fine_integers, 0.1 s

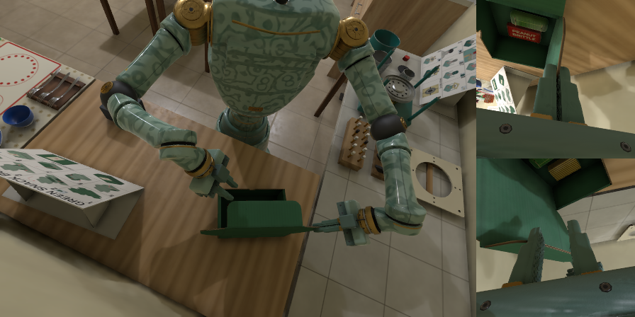R 552 -106 1004, 18 60 -78, -95 32 2, 26. L 635 155 948, 3 -67 -74, 100 5 -1, 2. Base. Camera 746 -153 1587, -45 10 -89, -1 99 12
55223,-10564,100437,-14779,20757,5476,2600,63488,15517,94821,17365,18419,-6813,177,0,0,0

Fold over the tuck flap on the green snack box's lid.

56373,-15630,100757,-16107,19568,5876,3300,63484,15527,94838,17360,18408,-6815,19,21,-1,0
